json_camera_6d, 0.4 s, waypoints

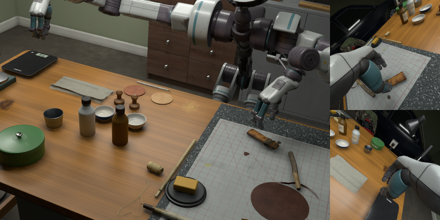R -516 -326 1776, -6 84 54, -24 51 -83, 20, tips 21 37 153, 30 78 154, 6 78 155. L 363 33 1513, -7 84 54, 76 -31 58, 62, tips 21 -17 153, 30 -99 154, 6 -99 154. Camera 1840, 6 -84 -54
{"right": {"position": [-0.516, -0.326, 1.776], "rotation": [0.969, 0.181, -0.167, -0.237, 0.508, -0.828], "gripper": 0.020, "thumb": [0.021, 0.037, 0.153], "index": [0.030, 0.078, 0.154], "middle": [0.006, 0.078, 0.155]}, "left": {"position": [0.363, 0.033, 1.513], "rotation": [-0.649, -0.445, 0.617, 0.758, -0.305, 0.577], "gripper": 0.062, "thumb": [0.021, -0.017, 0.153], "index": [0.030, -0.099, 0.154], "middle": [0.006, -0.099, 0.154]}}

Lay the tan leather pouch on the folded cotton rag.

{"right": {"position": [-0.516, -0.325, 1.777], "rotation": [0.969, 0.181, -0.166, -0.237, 0.509, -0.828], "gripper": 0.021, "thumb": [0.022, 0.037, 0.153], "index": [0.030, 0.078, 0.154], "middle": [0.006, 0.078, 0.155]}, "left": {"position": [0.369, 0.044, 1.516], "rotation": [-0.645, -0.446, 0.621, 0.762, -0.303, 0.573], "gripper": 0.062, "thumb": [0.022, -0.017, 0.153], "index": [0.030, -0.099, 0.154], "middle": [0.006, -0.099, 0.154]}}
